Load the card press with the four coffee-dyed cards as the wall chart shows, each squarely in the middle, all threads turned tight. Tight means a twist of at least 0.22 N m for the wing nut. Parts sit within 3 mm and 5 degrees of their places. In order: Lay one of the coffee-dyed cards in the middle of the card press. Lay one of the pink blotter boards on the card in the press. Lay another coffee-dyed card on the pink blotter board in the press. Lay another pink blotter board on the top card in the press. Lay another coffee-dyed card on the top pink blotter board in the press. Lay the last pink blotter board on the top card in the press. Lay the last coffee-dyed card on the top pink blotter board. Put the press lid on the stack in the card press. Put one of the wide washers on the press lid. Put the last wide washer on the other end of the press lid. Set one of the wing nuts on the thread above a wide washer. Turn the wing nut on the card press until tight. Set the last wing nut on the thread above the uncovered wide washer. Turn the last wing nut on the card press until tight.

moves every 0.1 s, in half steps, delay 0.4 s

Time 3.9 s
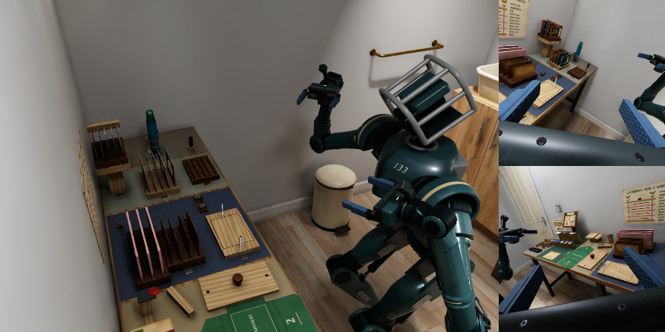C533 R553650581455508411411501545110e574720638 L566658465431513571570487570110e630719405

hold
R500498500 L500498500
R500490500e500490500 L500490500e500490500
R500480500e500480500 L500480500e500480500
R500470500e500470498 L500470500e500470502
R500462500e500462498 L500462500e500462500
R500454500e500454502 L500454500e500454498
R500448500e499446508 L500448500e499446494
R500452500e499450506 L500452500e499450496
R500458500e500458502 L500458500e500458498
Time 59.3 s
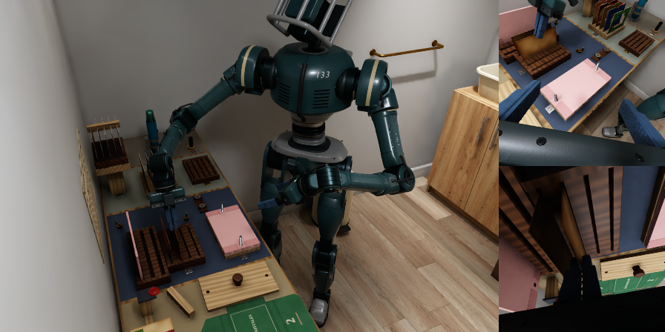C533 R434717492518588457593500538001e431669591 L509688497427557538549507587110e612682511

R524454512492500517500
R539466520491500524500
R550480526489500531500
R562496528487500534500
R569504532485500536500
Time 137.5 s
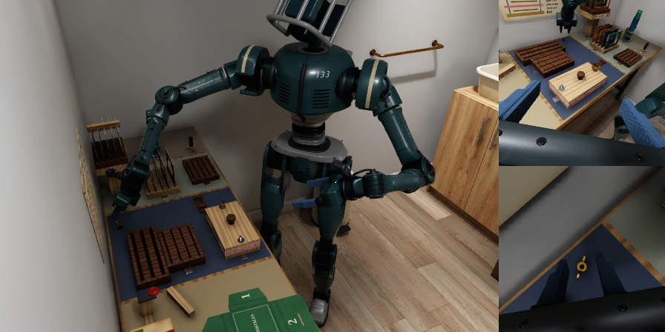C533 R376729523448586505510500600038e422645584 L533677486417542537543506590110e629679515

R503508500499510499500
R506514500499520499500
R510520498500526497500
R510522498498528496500
R507526498498522496500
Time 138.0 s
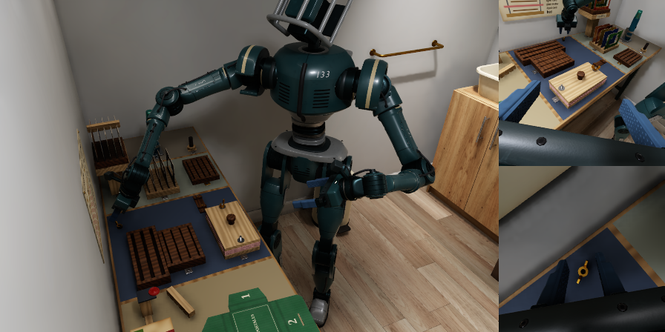C533 R374730523447585503505500600038e422646584 L533678486417542537543506590110e629679515

R504530498500512497500
R501530499500504500500
R500524500
hold
R500504500500500500500
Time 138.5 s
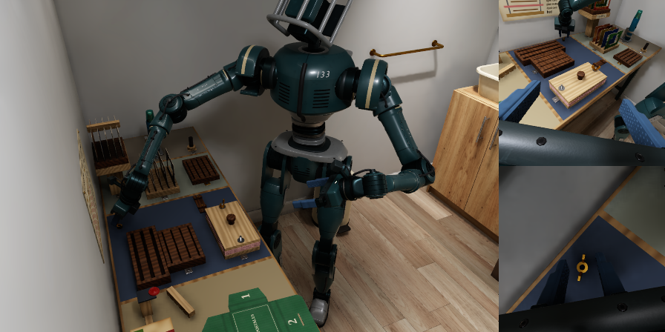C533 R376736522451586513526500597038e427651576 L533677486417542537543506590110e629679515

hold
hold
R500500500500500500462
hold
hold
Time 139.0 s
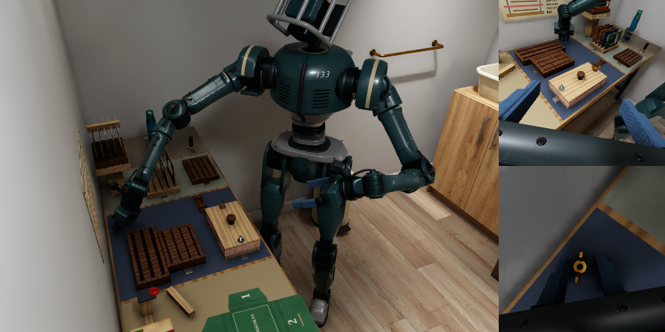C533 R376741522452587514528500596038e429654573 L533677486417542537543506590110e629679515

hold
hold
hold
R500498500
R501488499
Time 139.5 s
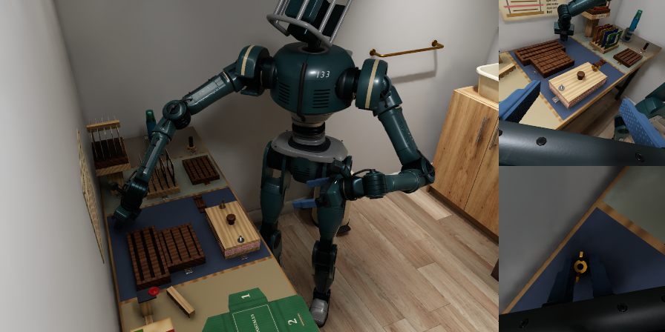C533 R376741522452587514528500596016e429654573 L533677486417542537543506590110e629679515

R506474497500496500500
R518462495500488500500
R531456494501482499500
R546456489501476499500
R559462487501470499500e477466533
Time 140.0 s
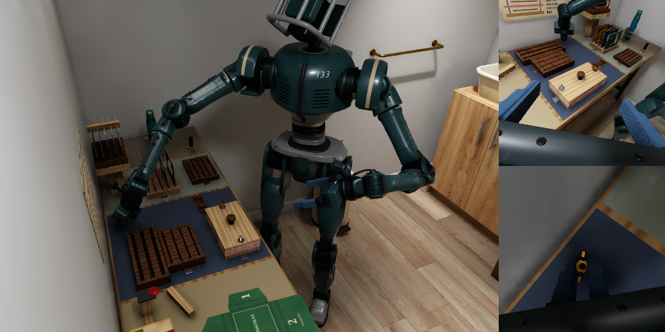C533 R377739522452587514527500596015e429654574 L533678486417542537543506590110e629679515

R566468486501466499500
R570472481501466499500
R573478478501466499500
R574482474501466499500
R573484470500466500500
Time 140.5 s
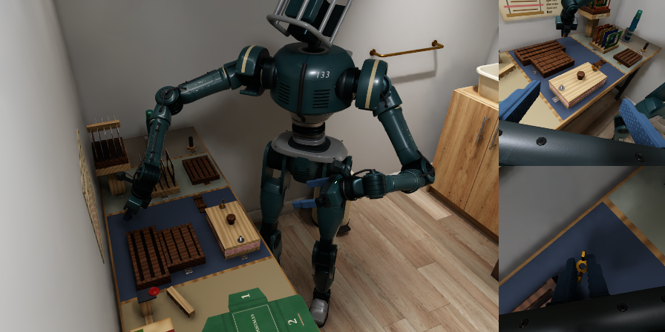C533 R388728520450587503505499600015e422645583 L533678486417542537543505590110e629680515

R571488469500468500500
R570492467499468499500
R571494466499466499500e504494484
R574494466500466500500
R573496467500466500500
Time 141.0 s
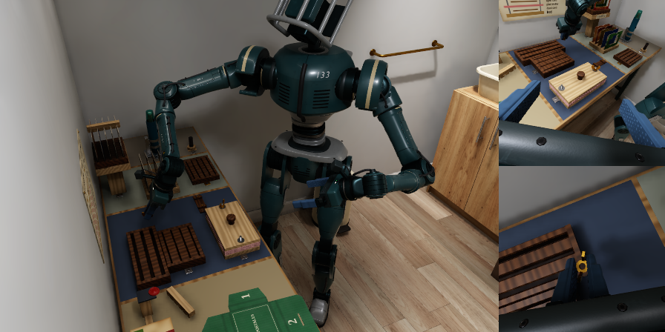C533 R408722513452587488473499596015e420642587 L533677486417542537543506590110e629680515

R571498469499466499500
R571496471499468499500
R573496476500468500500
R573494478500468500500
R575494483497466500500
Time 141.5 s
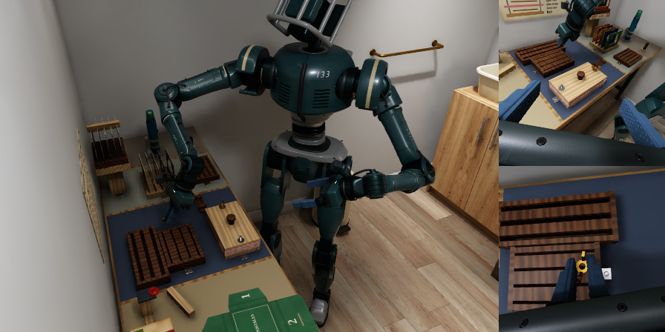C533 R428721504459587473444500583015e422642582 L533678486417542537543506590110e629679515

R577494485499466499500
R580494488500466500500
R583492491500464500500e511496474
R585492495500464500500
R583494499500464500500
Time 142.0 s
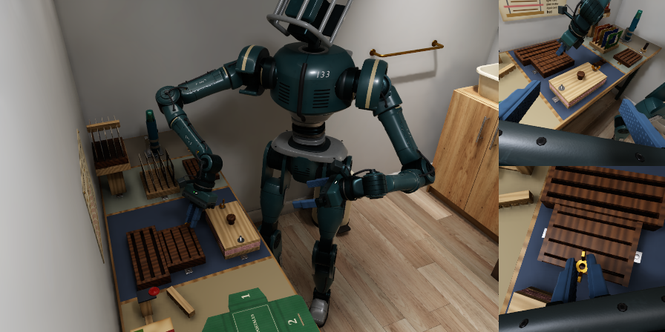C533 R448719499469586460421501562015e424643577 L533678486417542537543506590110e629679515

R582498501500466500500
R576502504500468500500
R574512507501468499500
R565518510501470499500
R547518509500478500500
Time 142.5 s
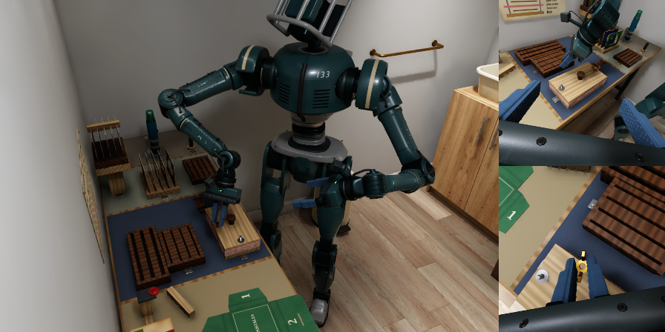C533 R471717497484586452405500532015e427643571 L533677486417542537543506590110e629679515

R527516506500486500500
R511510503500492500500
R503504500
hold
hold
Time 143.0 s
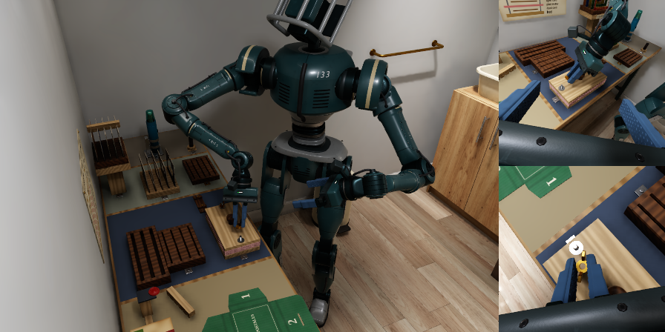C533 R488721499497586450400500507015e431645565 L533677486417542537543506590110e629679515

hold
R500500494
R498500490
R498500487
R500500489
R500498489
R500498489
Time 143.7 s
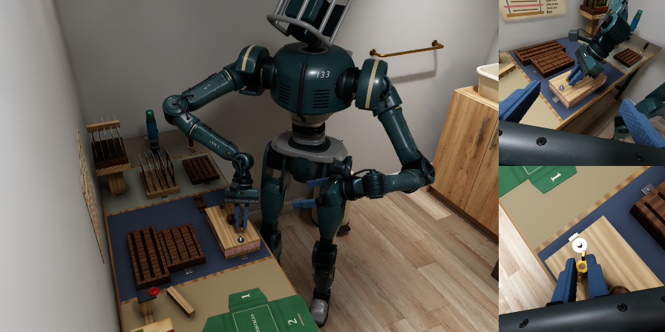C533 R489722499498586450400500505015e431646565 L533677486417542537543506590110e629679515

R500500489
R500502489
R500500489
R500500489
R500500489
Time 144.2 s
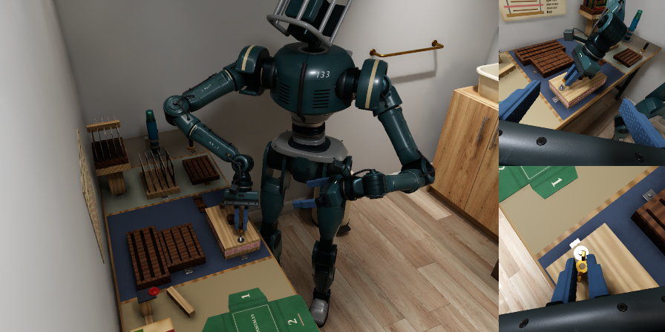C533 R488722496498586450400500505015e432646563 L533677486417542537543506590110e629679515

R500500489
R500500489
R498504493
R500508497
R500508500
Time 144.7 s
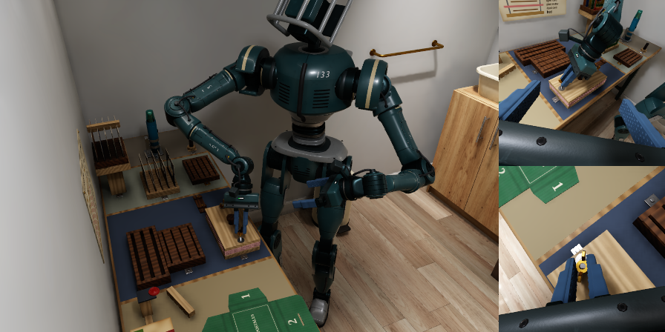C533 R488722493498586450400500505015e433646562 L533677486417542537543506590110e629679515

R500508500
R500508500
R501508501
R500508500
R500510500
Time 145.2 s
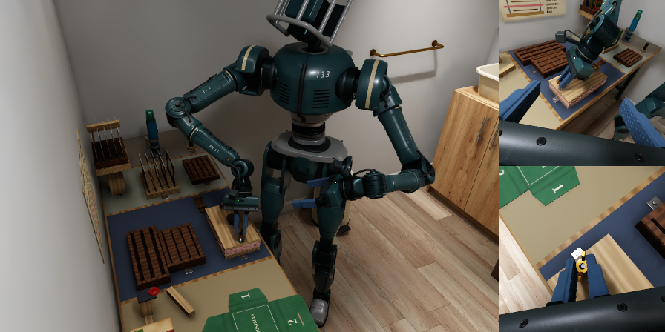C533 R488723491498586450400500505015e434646561 L533677486417542537543506590110e629679515

R500508500
R500506500
R500506500
R500510500
R500512500
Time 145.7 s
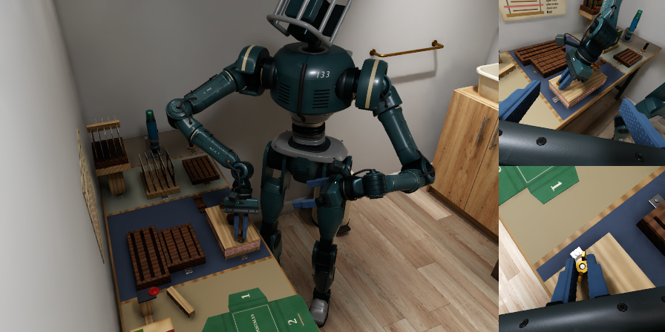C533 R488726491498586450400500505015e435648561 L533677486417542537543506590110e629679515

R500500500
hold
hold
hold
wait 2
R500500500500514500500
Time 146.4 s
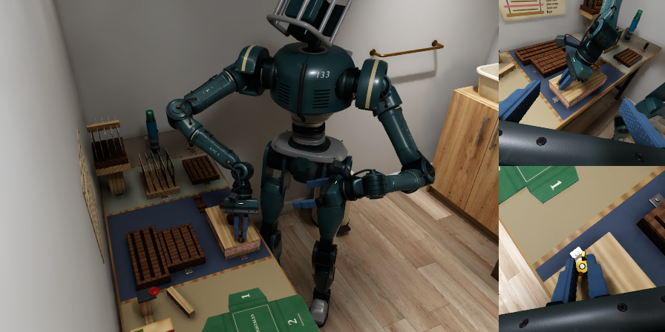C533 R488726491498586450400500505015e435648561 L533678486417542537543505590110e629680515

R500500500500530500500
R500500500500536500500
R500502500500534500500
R500502500500534500500
R500502500500532500500
R500502500500520500500
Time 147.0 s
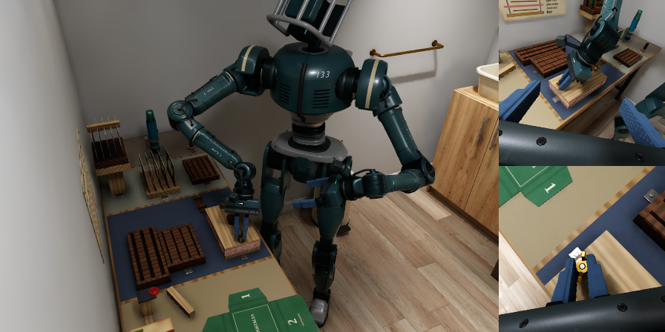C533 R488726491492586450401500516015e436649560 L533677486417542537543506590110e629679515

hold
hold
R500502500500500500535
hold
hold
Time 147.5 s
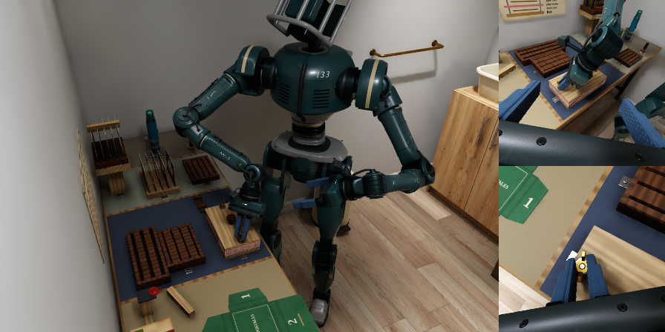C533 R488726491478586455410500543015e441653556 L533677486417542537543506590110e629679515

hold
hold
hold
R500498500503500500500
R500500500514500494500
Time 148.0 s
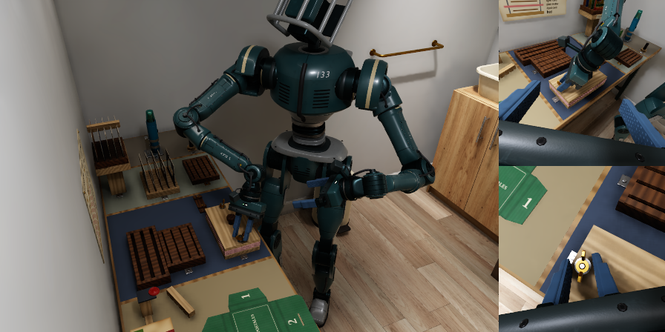C533 R488726491478586455410500543033e441654556 L533678486417542537543506590110e629679515

R500500500525500488500
R501500501531500485500
R502500504532502484500
R500500503532502484500
R501500501531500485500
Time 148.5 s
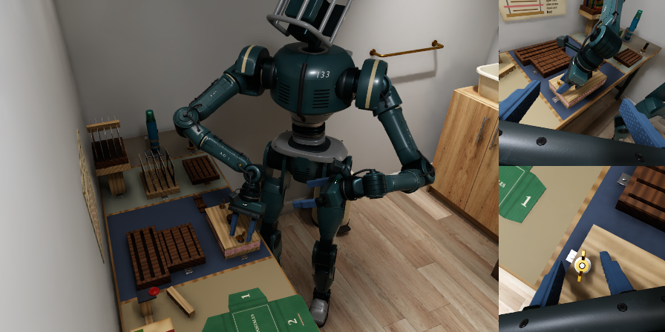C533 R488726491480589459410500543050e441653556 L533677486417542537543506590110e629679515

R503500503531500485500
R504498507528500485500
R516498526518500490500
R531500543
R546502527e510502493
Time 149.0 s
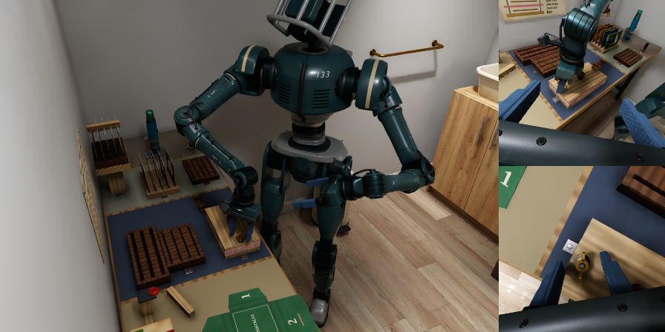C533 R488726492493599487410499544050e443650553 L533677486417542537543506590110e629679515

R557502499e529500475
R556500476
R543500464
R506500453500508500500
R469500448500514500500
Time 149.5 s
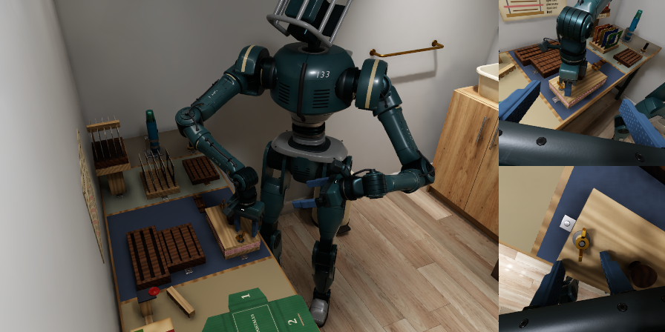C533 R494726498500600501410500544050e445651551 L533677486417542537543506590110e629679515

R456500450500516500500
R459500459500516500500
R463500481499518501500
R463500504497518500500
R465500516499516499500
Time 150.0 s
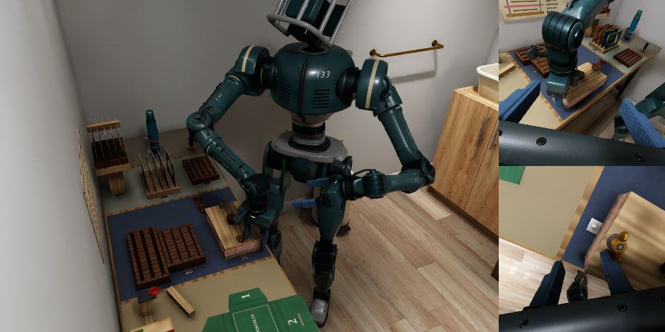C533 R500726488500600501412500548050e454652544 L533677486417542537543506590110e629679515

R471502525500516500500
R491502533500518503500
R514502538501518501500
R531500535500516500500
R537500527500516500500e500500500
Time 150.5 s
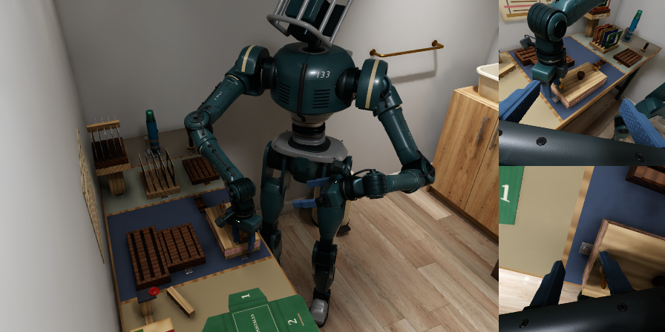C533 R490726484501600500421501562049e452652546 L533677486417542537543506590110e629679515

R538500506500516500500
R531500482500518500500
R523500467501518499500
R513500463501516499500
R493500461499516499500
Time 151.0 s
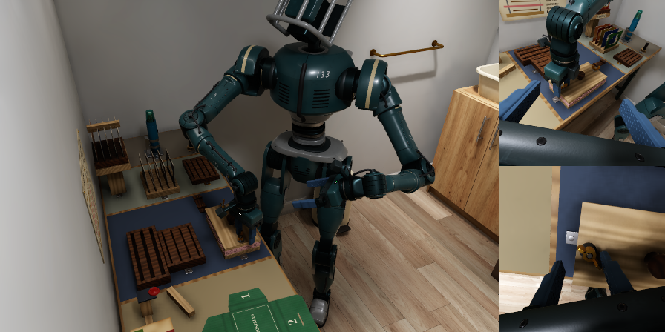C533 R493726492500600500432500573050e448652549 L533677486417542537543506590110e629679515

R469500463497516500500
R453500469499518501500
R449500479499516501500
R455500501500516500500
R467500521500516500500
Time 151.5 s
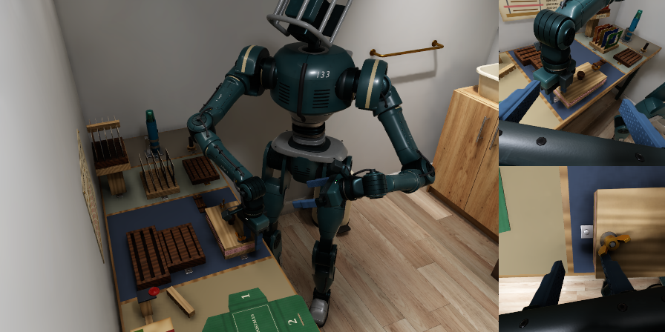C533 R498726485500600501445500583050e455653544 L533677486417542537543506590110e629679515

R477502533500516500500
R482502536500516500500
R492502526501510501500
hold
hold
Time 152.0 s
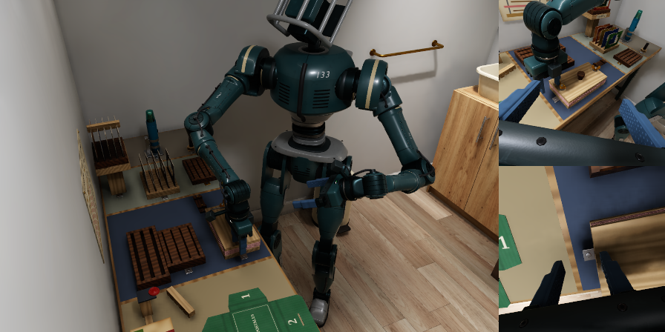C533 R487726482501600500459500591049e452653547 L533678486417542537543506590110e629679515

hold
R519500509500506500500
R536500518500514500500
R547500514499516499500e510502493
R548500504499518499500e517498485
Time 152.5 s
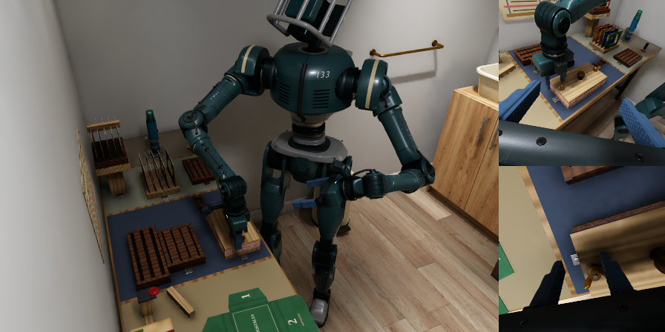C533 R484726487500600500466500594050e447653550 L533678486417542537543506590110e629679515

R536500485500518500500e526502481
R518500470500516500500
R503500462500516500500
R492500462499518499500
R472500471499518499500
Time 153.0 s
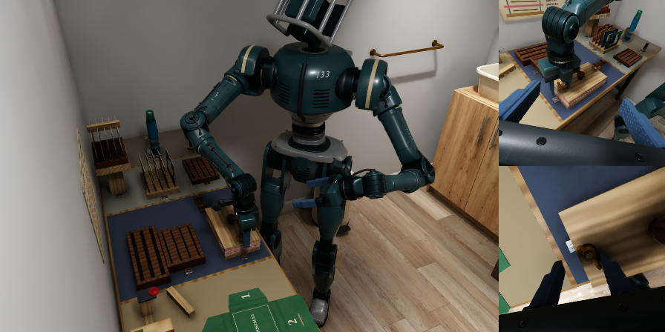C533 R493727490500600500477500597050e449654549 L533677486417542537543506590110e629679515

R454500484500516500500
R443500496500516500500
R445500506499516501500
R460502522500516503500
R481502534500516500500
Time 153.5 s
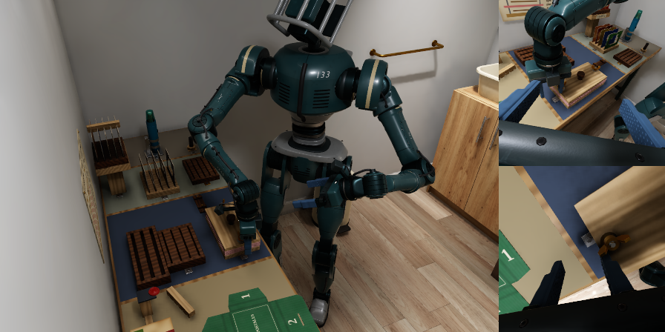C533 R493727481501600500493500600050e455654545 L533677486417542537543506590110e629680515

R495502540500518500500
R507502539501518501500
R526502525501516501500
R541500506500516500500
R548500490500516500500e525500480
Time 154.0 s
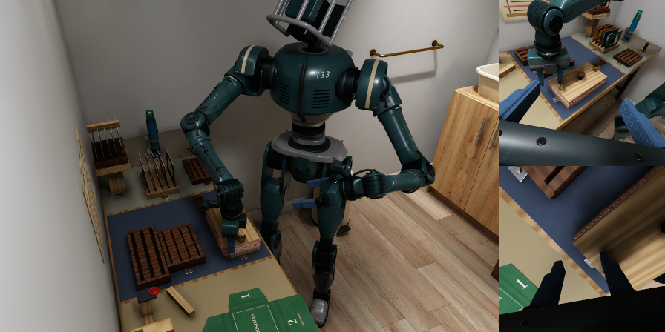C533 R482727484501600500509500600049e448654550 L533678486417542537543506590110e629680515

R545500482501516499500
R525500471499516499500
R501500465499518499500
R484500465500518500500
R474500470500516500500
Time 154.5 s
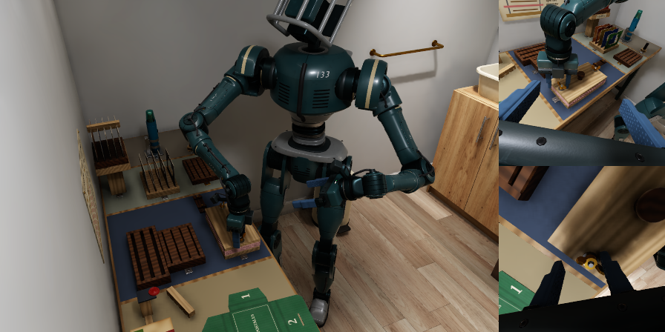C533 R489727489500600500525500597050e448656551 L533677486417542537543506590110e629680515

R463500487499516501500
R452500507499516501500
R450500524500516500500
R454500534500518500500
R477502539500518500500
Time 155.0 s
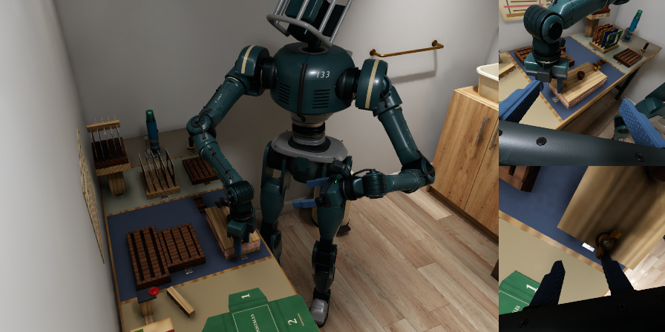C533 R489727481501600500540499592050e454656546 L533677486417542537543506590110e629680515

R501502540500516500500
R516502535501516501500
R525502529501516501500e493500507
R534502510501516499500
R538500486501516499500
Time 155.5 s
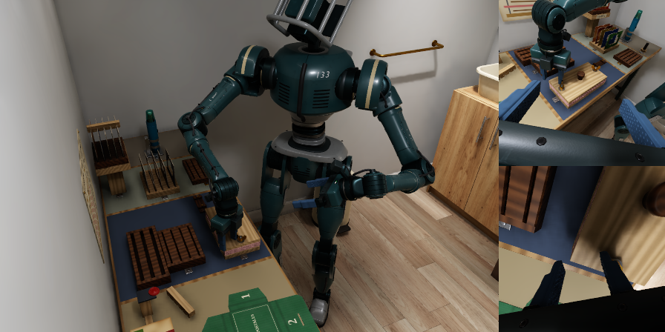C533 R479727487501600499555500584049e446656553 L533677486417542537543506590110e629680515

R537500469500516500500
R533500462499516499500
R515498470
R497498486
R493500519
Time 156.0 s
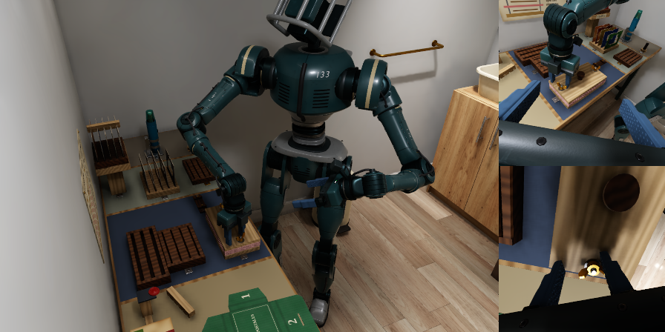C533 R485727491500600500567500574050e446657554 L533677486417542537543506590110e629679515

R494500547
R500502541
hold
R501500501
hold
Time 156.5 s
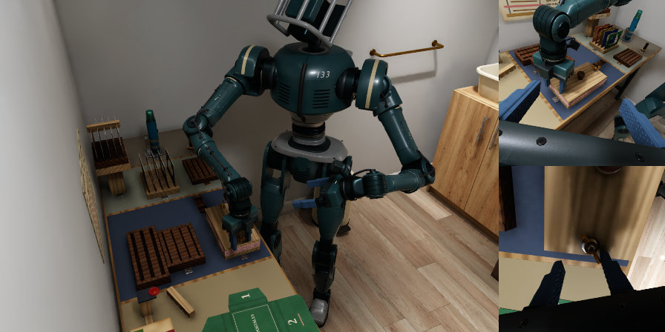C533 R489727487501600500572499569050e450658551 L533678486417542537543506590110e629679515

R500500500500500500460
R500500500500500500460
R500500500500500500460
R500500500500500500463
hold
